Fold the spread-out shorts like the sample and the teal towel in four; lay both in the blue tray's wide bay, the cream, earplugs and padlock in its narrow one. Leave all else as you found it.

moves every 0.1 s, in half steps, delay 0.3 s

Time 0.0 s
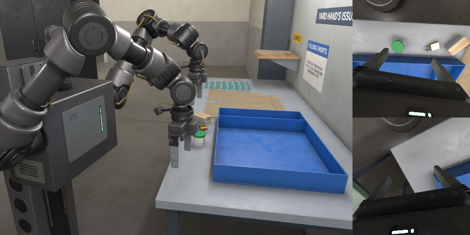C520 R502606447500600500536500593110e448508416 L521590551500600500536500593110e471510590

hold
R496488479497506498500 L505488509501494496500
R490468449493516492500 L516468525500484490500
R484450424489522489500 L523454539501476486500
R480446415487524487500e453466460 L523448541502472484500
R482446417486524489500e458476449 L525450543504472482500
R485448416487524490500e464482446 L526450541504474482500
R485448416487524490500e463484450 L525452543502474484500
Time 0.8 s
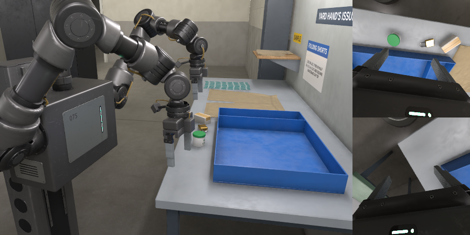C520 R499597432507599492550503587110e440501410 L526581559510600501520497598110e466509591

R482446417487524487500e464486449 L525450543502474484500
R482446417487524487500e464490451 L524450544504472482500
R482448417487524490500e468494457 L525450543504472482500
R483448418487524490500e472498458 L525450543502474484500
R483446415486524489500e470496464 L526450544502474484500
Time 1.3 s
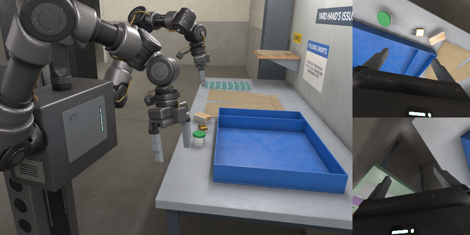C520 R495585414514597481566505575110e431498396 L532570569522597507498494600110e460506591

R483446415486524489500 L525450545504474482500
R480446415486526489500 L524448544502472481500
R480446418486524489500 L522448543501474483500
R480446418486524489500e456480504 L524450544502474484500
R482446417487524487500e458482508 L524450544502474484500
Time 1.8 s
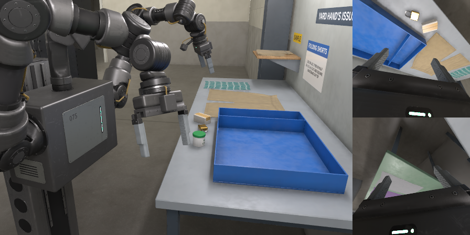C520 R491571392518593468580506559110e422496388 L538558580533593515474494596110e457504588

R482444417487526487500 L524450544504472482500
R479446417487524490500 L524450544504472482500
R480446418487524490500 L524450544502474484500
R487460436489518491500 L520462533503480487500
R493480467494510495500 L509480517
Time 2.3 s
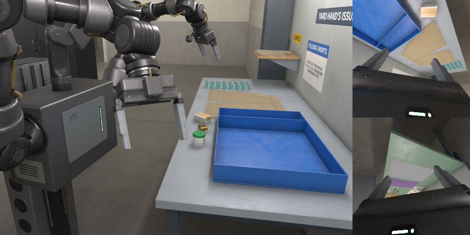C520 R486558372518587454591502540110e413492389 L544545591541588525452498588110e457501584

hold
hold
hold
L509492507506502489500
L519480515511504480500
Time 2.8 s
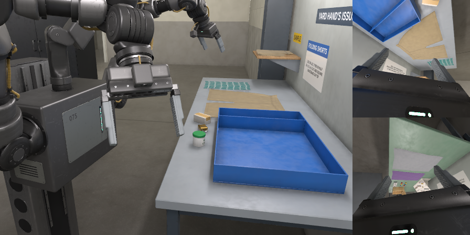C520 R484552363517584449595500532110e411492388 L546540596544585530444500583110e458500582

L524474521515506474500
L523474523515504474500
L524476521515504474500
L524474521515506474500
R500500500 L524474521515506474500
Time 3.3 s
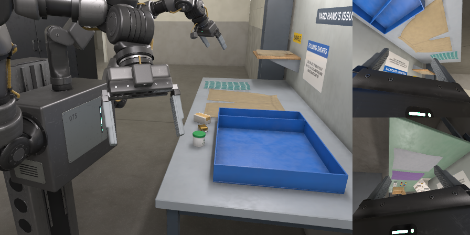C520 R484552363517584448595500532110e411492388 L550536599557574536447501585110e454502587

L521474522515504474500e487522536
L521474522515504474500e495530542
L521474519515504474500e495530539
L513484513511504483500
L505492504505502494500
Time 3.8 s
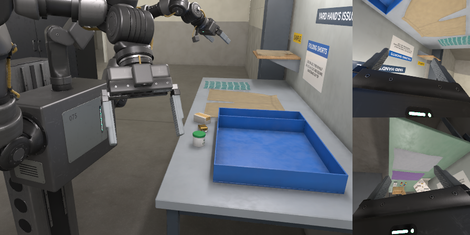C520 R484552363518584448595500532110e411492388 L556529605573554541450501587110e450507595

hold
hold
hold
R498508506503504500500 L493516487505512507500
R496518512507508501500 L484530472510524513500
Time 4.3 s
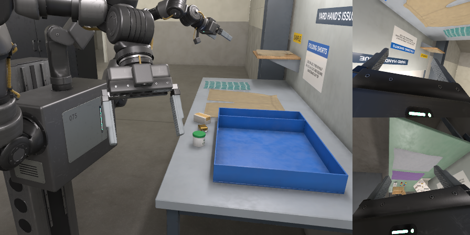C520 R484552363517584449595500532110e411492388 L558527606577547543452500588110e450509598

R493524515510510500500 L479538463512530517500
R492522517510512500500 L477536461511530519500
R493524515510512500500 L477536461511530519500
R493524515510510500500 L479536463511532519500
R493524515508510499500 L479538463511532519500
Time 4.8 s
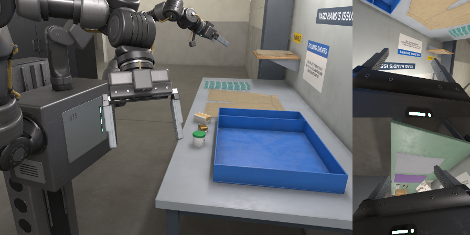C520 R483557366514587453597498525110e412492387 L554534599579553531471488595110e446512602

R493522515508510499500 L479536463510530516500
R493522515510512500500 L477538461510530516500
R493522515510510500500 L476538463509530517500
R495524516510510500500 L476538463511530519500
R495524516510510500500 L476538463511530519500
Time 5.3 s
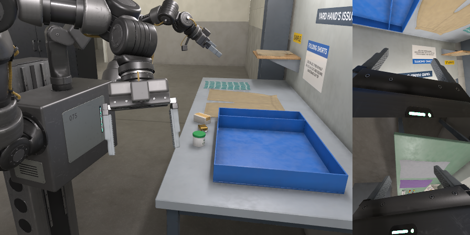C520 R482562370510590458599497517110e414494384 L549543590577561517497477597110e444516606

R493522515510512500500 L476536463512532517500
R493522515508512499500 L476536463512532517500
R493522515508510499500 L475538465511530519500
R495522516510510500500 L475538465511530519500
R495524516510510500500 L476536463511530519500
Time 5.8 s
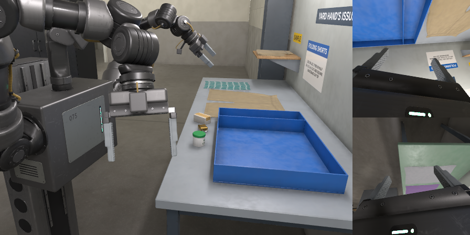C520 R480568374507593465600495507110e416496381 L543552581570572504527469591110e443518608

R493524515510510500500 L476536463512530517500
R493524515510510500500 L475538465512530517500
R493522515510512500500 L472536465511532519500
R495522516510512500500 L472536465511532519500
R495522516510510500500 L473536466511530519500
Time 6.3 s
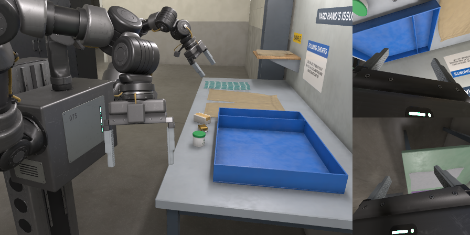C520 R479574378504596472600495498110e417498376 L537562572557582495554467577110e445518608

R495522516510510497500 L475538465510530516500
R493522515510510497500e500508484 L475536465510530516500
R493522515510512500500 L473536466512530517500
R494522518510510500500 L472536468511530519500
R495524516510510500500 L475536467511530519500
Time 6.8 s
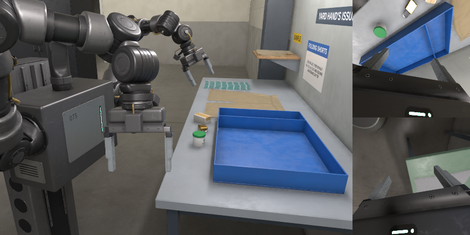C520 R477579382502598480599495487110e418501372 L530571563542590489577470556110e449516605

R495522516510510500500 L473536466511532519500
R493522515510510500500 L472534468512530517500
R493522515510512500500 L474534469510530516500
R495522516508512499500 L474536469509530517500
R495522516508510499500 L474534469511530519500e538492474
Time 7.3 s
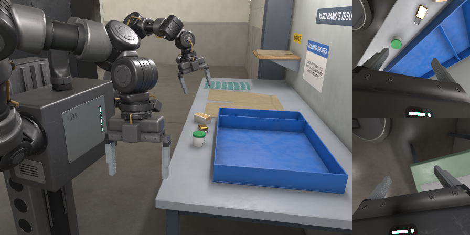C520 R476585386500599488598497478110e419504367 L523580555525596490593479531110e455512600

R495522516510510500500 L474536469511530519500e547498476
R496520515510510500500 L474534469512530517500e545498475
R495522516510510500500 L472534468512532517500e548500472
R495520516508510499500 L474532472510530516500e547504473
R497512510 L484520482505518509500e532504485
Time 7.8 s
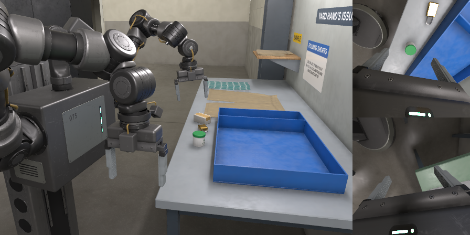C520 R474591390500600496595499469110e420508362 L516589547508600495600492504110e464510593

R499504504503504500500 Le515502494
R499500502 L499500502499500502500
hold
L500500500500500500500
R501498498 L501498498
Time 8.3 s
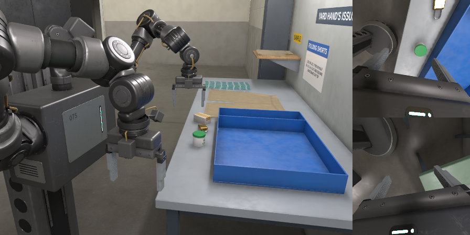C520 R474593392500600500593500464110e420510359 L513593543500600500599500490110e471510590

R500490500e499490502 L501490498e500490497
R500478500e499478502 L500476500e500478500
R499464502e500464500 L499464502e500464500
R498454499e500456500 L499454502e500456500
R498446499e496450502 L500446500e497450498
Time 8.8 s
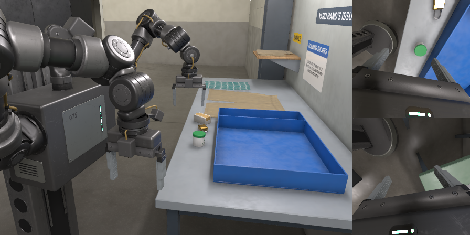C520 R474591392500600500593500464110e420508359 L513591543500600500599500490110e471509590

R500446500e496450502 L498446499e497450498
R500448500e499452502 L498448499e498452499
R500452500e500454500 L500452500e500454500
R500454500e500454500 L502454501e501454498
R500454500e500454500 L500454500e501454498
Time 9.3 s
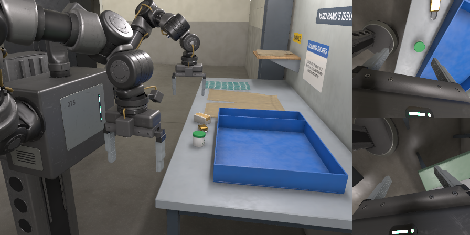C520 R474577392500600500593500464110e420497360 L513577543500600500599500490110e470497590

R500452500e500454500 L500454500e500454500
R500456500e500456500 L500456500e503456500
R500458500e500456500 L500458500e501456498
R500458500e500456500 L500456500e500456500
R500456500e500456500 L500456500e500456500
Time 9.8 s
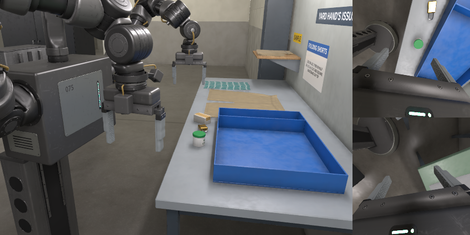C520 R474567392500600500593500464110e419485360 L513567543500600500599500490110e470485590

R500458500e500458500 L500458500e502458501
R500456500e500458500 L500458500e500458500
R500458500e500458500 L500458500e500458500
R500458500e500458500 L500458500e500458500
R500458500e500458500 L498458499e500458500
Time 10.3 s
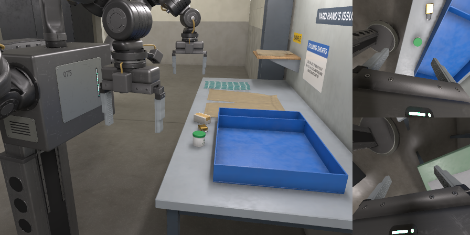C520 R474556392500600500593500464110e420474360 L513556543500600500599500490110e470474590

R500462500e501460498 L498462499e503460500
R500472500e504464495 L500472500e508464503
R498486499e504478495 L500484500e506478502
hold
R500500500 L500500500
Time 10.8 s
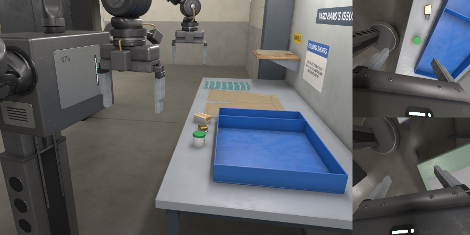C520 R474546392500600500593500464110e420464360 L513547543500600500599500489110e471464590

hold
hold
hold
hold
B500500504
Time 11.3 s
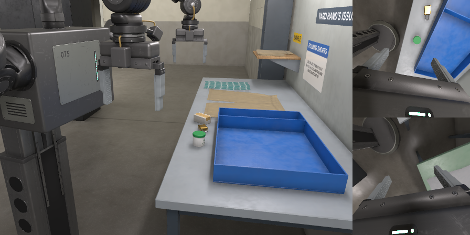C520 R474546392500600500593500464110e420463359 L513546543500600500599500490110e471463590

B500500511
B500500520
B500500528
L499500504 B500500535
R500500503500498500500 B500500542
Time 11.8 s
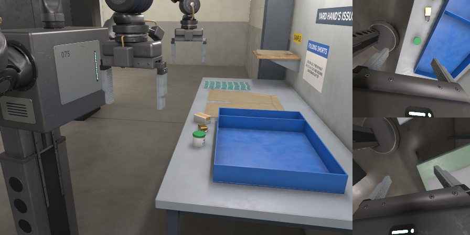C520 R476546394500600500594500466110e424463360 L511546546500600500600500492110e468463592

B500500549
B500500555
R502498501 L499500502 B500500560
B500500565
B500500571
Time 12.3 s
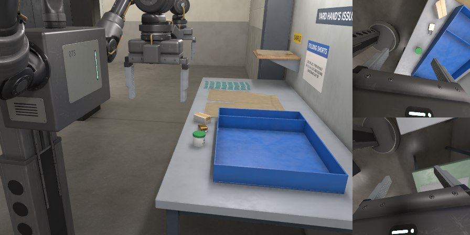C520 R489546409500600500599500483110e443463367 L499546565500600500600500509110e449463603

L497498500 B500500575
L497498500 B500500579
B500500580
B500500585
R499500502 B500500586
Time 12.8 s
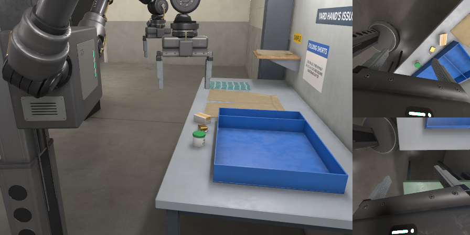C520 R507546440500600500599500512110e471463384 L471546592500600500593500537110e415463613

B500500586
B500500586
B500500585
B500500584
B500500582
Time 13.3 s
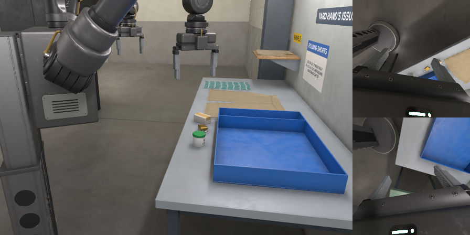C520 R514546474500600500592500540110e498463413 L436546610500600500579500562110e373463614

B500500579
B500500575
B500500572
B500500568
B500500563
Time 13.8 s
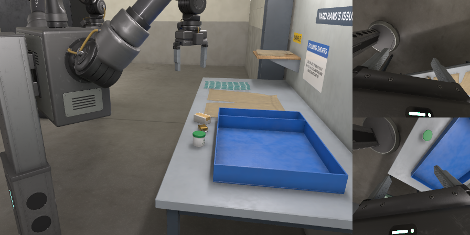C520 R511546510500600500576500565110e514463447 L397546617500600500557500582110e336463602

R500500497 B500500556
B500500550
L503500500 B500500544
B500500536
B500500529
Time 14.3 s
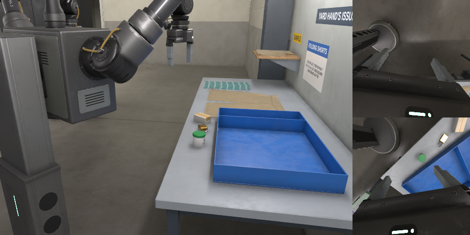C520 R501546535500600500560500580110e519463475 L367546614500600500537500593110e310463586

R501500498 B500500521
B500500514
R502498497 L503498500
hold
hold
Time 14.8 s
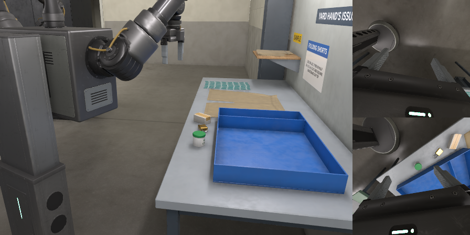C520 R496546545500600500552500586110e519463487 L354546611500600500528500596110e301463578

hold
hold
hold
B501500500
B506500500
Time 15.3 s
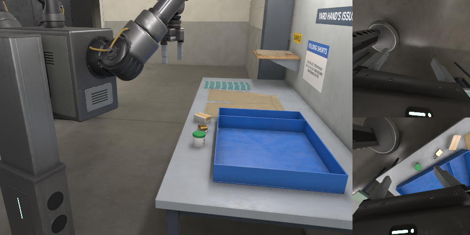C520 R496546545500600500552500586110e519463487 L355546611500600500528500596110e301463578

B515500501
B524500501
B531500502
B538500502
B546500503
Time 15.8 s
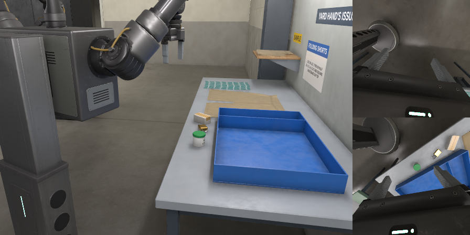C520 R498545549500600500551499586110e522463492 L357546615500600500528500596110e304463582

B552500503
B558500503
B563500503
B567500503
B569500504
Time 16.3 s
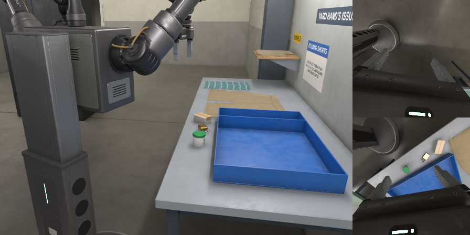C520 R511546572500600500551500586110e534463514 L369546636500600500527500596110e316463603

B571500504
B573500504
B574500503
B572500504
B571500504
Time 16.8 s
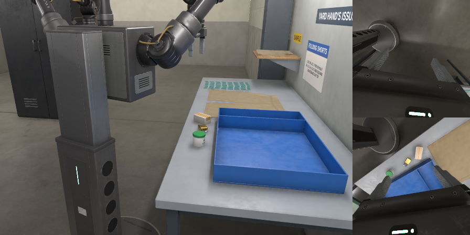C520 R529546605500600500550500587110e553463547 L386546668500600500526500597110e333463633

B569500504
B565500503
B560500503
B555500503
B550500503
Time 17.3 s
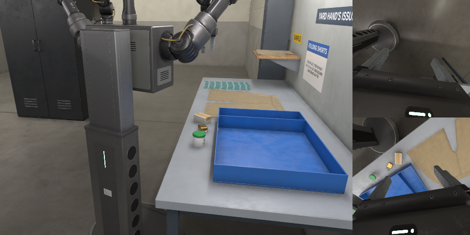C520 R547546639500600500549500587110e571463581 L403546700500600500525500597110e350463664

B542500502
B536500502
B528500501
B519500501
B511500500
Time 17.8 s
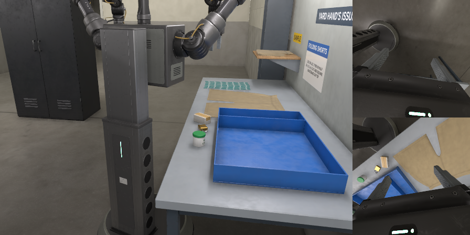C520 R558546662500600500548500588110e583463603 L414546721500600500524500597110e362463685

hold
hold
hold
hold
hold
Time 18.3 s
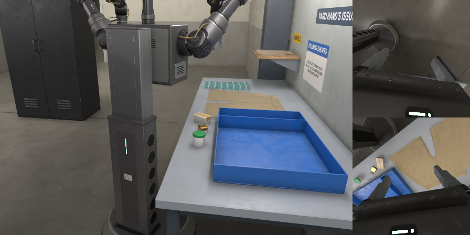C520 R560546666500600500548500588110e586463609 L416546726500600500524500597110e364463690

R518502496500514497460
R536502490499530494460
R545502485499538492460
R547504486499538492460
R546506488500538490472
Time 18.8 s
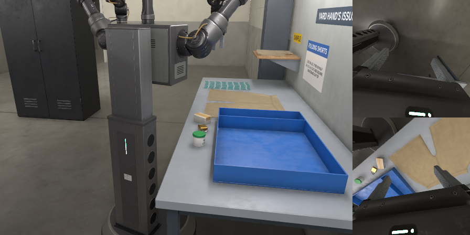C520 R564546665502600500556499583097e587463607 L416546726500600500524500597110e364463690

R544508489500538490500
R543508491502538491500
R544510489502538491500 L498500499
R546512488503538490500e507504491
R547514486503538490500
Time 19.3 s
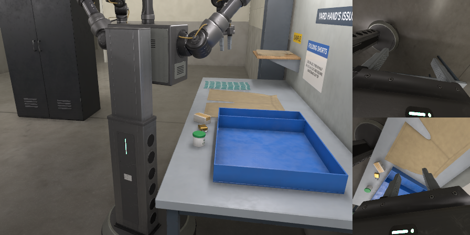C520 R575548662509600498580494560055e589465605 L417546726500600500524500597110e364463690

R544514486505538491500
R544518486505538491500
R544520489505538491500
R546522488504538488500
R546522488506538489500
